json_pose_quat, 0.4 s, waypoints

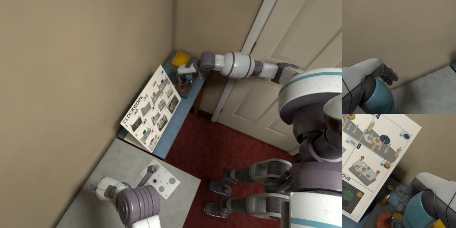R 530 -506 898, 2 0 -100, 99 -16 2, 8, tips 21 38 153, 24 78 155, 9 54 92. L 595 249 1149, 0 0 -100, -100 0 0, 119, tips 21 14 152, 30 -130 154, 6 -130 154. Base. Camera 403 280 1897, 12 -47 -88, -96 -28 2
{"right": {"position": [0.530, -0.506, 0.898], "rotation": [0.007, 0.762, 0.647, 0.005], "gripper": 0.008, "thumb": [0.021, 0.038, 0.153], "index": [0.024, 0.078, 0.155], "middle": [0.009, 0.054, 0.092]}, "left": {"position": [0.595, 0.249, 1.149], "rotation": [0.000, -0.707, 0.707, 0.000], "gripper": 0.119, "thumb": [0.021, 0.014, 0.152], "index": [0.030, -0.130, 0.154], "middle": [0.006, -0.130, 0.154]}, "base": [0.000, 0.000, 0.000]}

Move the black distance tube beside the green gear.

{"right": {"position": [0.532, -0.503, 0.868], "rotation": [0.008, 0.763, 0.647, 0.006], "thumb": [0.021, 0.037, 0.153], "middle": [0.009, 0.055, 0.092]}, "left": {"thumb": [0.021, 0.013, 0.152]}}
